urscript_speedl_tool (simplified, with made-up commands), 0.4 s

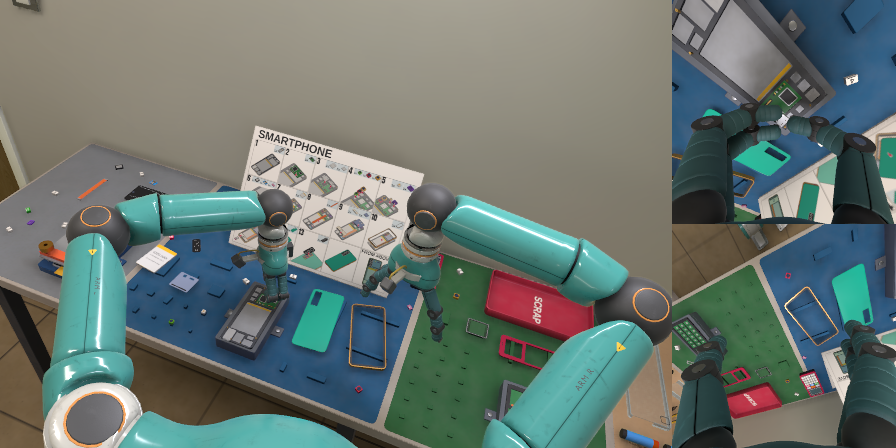R 181 677 573, 0 100 1, -76 -1 65, 126, tips 0 -75 146, 12 74 147, -12 74 147. L -64 827 728, -1 100 0, -35 -1 94, 5, tips 0 12 130, 12 -10 131, -12 -10 131. Base. Camera 881, 6 65 76, 100 -9 0

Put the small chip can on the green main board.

right: speedl(in_tool([-0.001, 0.000, 0.001, 0.00, 0.00, 0.00]), a=5)
right: rq_move(0)
right: set_thumb([0.000, 0.000, 0.000])
right: set_index([0.000, 0.000, 0.000])
right: set_middle([0.000, 0.000, 0.000])
left: speedl(in_tool([-0.013, -0.007, 0.037, 0.00, -0.01, 0.09]), a=5)
left: rq_move(255)
left: set_thumb([0.000, 0.000, 0.000])
left: set_index([0.000, 0.000, 0.000])
left: set_middle([0.000, 0.000, 0.000])
set_base([0.000, 0.000, 0.000])
